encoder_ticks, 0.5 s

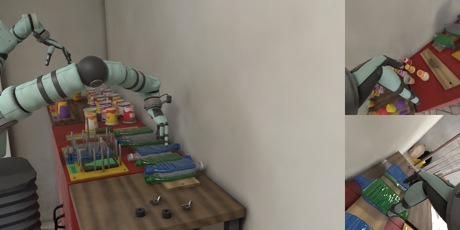R joints 118 58 -120 77 -121 116 -84, 566 -357 105, -1 1 -100, -21 -98 -1, 55, tips 12 -6 104, 13 85 105, 5 37 63. L joints 116 93 -56 120 141 -118 98, 398 249 341, 0 0 -100, -100 0 0, 81, tips 13 10 103, 18 -89 104, 3 -90 105. Torso joints 221. Base. Camera -54 -1397 506, 52 82 -25, 84 -54 -2
3389,2703,682,2920,669,3363,1095,55,12,-6,104,13,85,105,5,37,63,3369,3101,1412,3417,3654,701,3162,81,13,10,103,18,-89,104,3,-90,105,221,0,0,2048

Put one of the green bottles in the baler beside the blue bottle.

3358,2696,691,2916,664,3330,1118,55,12,-6,105,13,86,105,5,37,62,3369,3100,1412,3417,3654,701,3162,81,13,10,103,18,-89,104,3,-90,105,221,0,0,2048
